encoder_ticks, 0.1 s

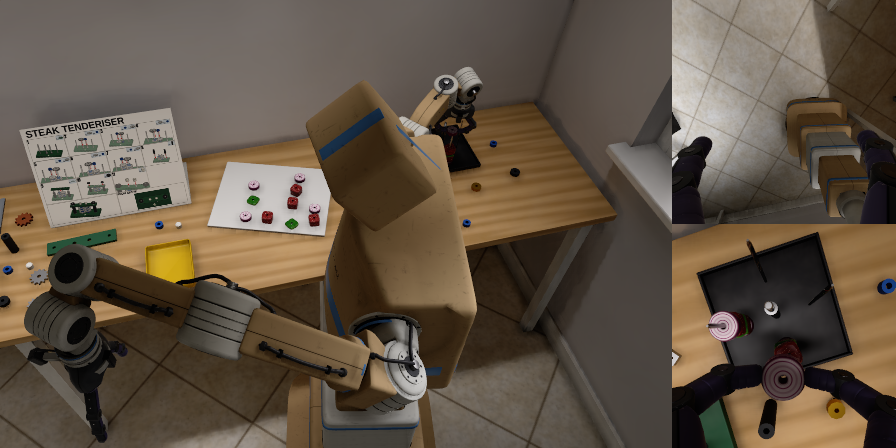R joints -30 38 138 59 32 -96 29, -291 -712 139, -1 -22 -97, -99 12 -2, 30, tips 0 -24 130, 0 23 130. L joints 129 1 -147 47 -84 64 -152, 481 256 421, 0 0 -100, 0 -100 0, 126, tips 0 75 146, 0 -74 147. Torso joints 592. Base. Camera 124 649 1336, -2 -64 -77, -100 2 1
1709,2483,3624,2721,2415,953,2373,30,0,-24,130,0,23,130,3521,2058,376,2586,1091,2781,321,126,0,75,146,0,-74,147,592,0,0,2048

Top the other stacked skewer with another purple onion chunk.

1702,2487,3631,2704,2408,971,2370,15,0,-19,127,0,14,127,3521,2057,375,2585,1092,2781,322,126,0,75,146,0,-74,147,592,0,0,2048
